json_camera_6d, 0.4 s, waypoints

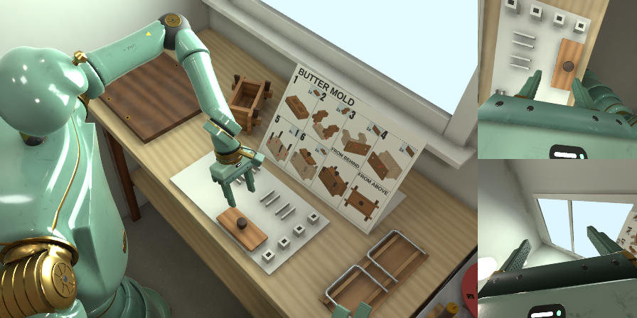R 178 240 714, 43 -90 -2, 50 22 83, 110. L 7 93 1195, 22 80 55, -72 52 -47, 60. Base. Camera 1079, 1 -65 -76
{"right": {"position": [0.178, 0.240, 0.714], "rotation": [0.749, 0.367, -0.551, 0.503, 0.224, 0.834], "gripper": 0.110}, "left": {"position": [0.007, 0.093, 1.195], "rotation": [0.663, 0.293, -0.689, -0.715, 0.520, -0.467], "gripper": 0.060}, "base": [0.000, 0.000, 0.000]}

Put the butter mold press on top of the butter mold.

{"right": {"position": [0.177, 0.239, 0.714], "rotation": [0.750, 0.366, -0.551, 0.504, 0.225, 0.834], "gripper": 0.110}, "left": {"position": [0.009, 0.131, 1.175], "rotation": [0.635, 0.305, -0.710, -0.741, 0.501, -0.448], "gripper": 0.060}, "base": [0.000, 0.000, 0.000]}
